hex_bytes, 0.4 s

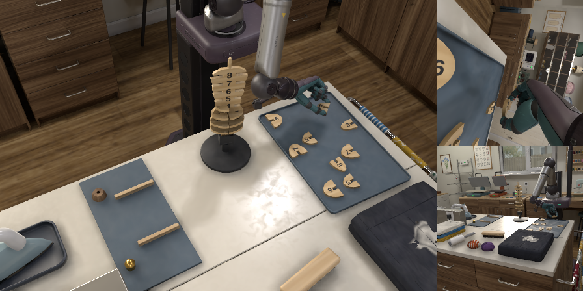R 337 995 1031, 79 53 -30, 36 -1 93, 24, tips 14 19 124, 15 73 126, 7 44 66, -10 42 59, -21 41 53. Base. Camera 1950, 1 75 66, 100 -1 0

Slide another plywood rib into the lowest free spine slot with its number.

7457057C6C97765B2BE7F7F38137FF8047EB80280080080C800800800800800800800800800
